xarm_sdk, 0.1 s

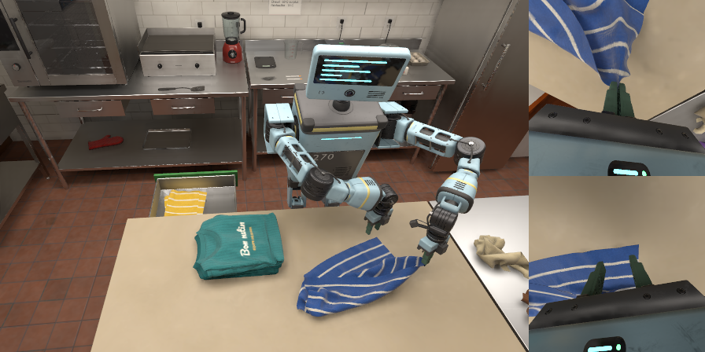R 341 142 907, 1 -1 -100, -40 92 -1, 43. L 551 257 966, 14 0 -99, -41 91 -6, 2. Base. Camera 1169 -465 2004, -74 11 -67, 12 99 3
right.set_servo_cartesian([340.9, 142.1, 906.6, -179.5, 0.4, -156.5])
right.set_gripper_position(332)
left.set_servo_cartesian([550.9, 256.8, 966.0, -176.5, 7.4, -155.3])
left.set_gripper_position(18)
base.move(0.0, 0.0, 0.0)

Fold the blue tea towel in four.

right.set_servo_cartesian([336.7, 162.6, 881.5, -180.1, 0.8, -160.0])
left.set_servo_cartesian([551.1, 256.7, 966.7, -176.5, 7.5, -155.3])
left.set_gripper_position(0)
base.move(0.0, -0.1, 0.0)
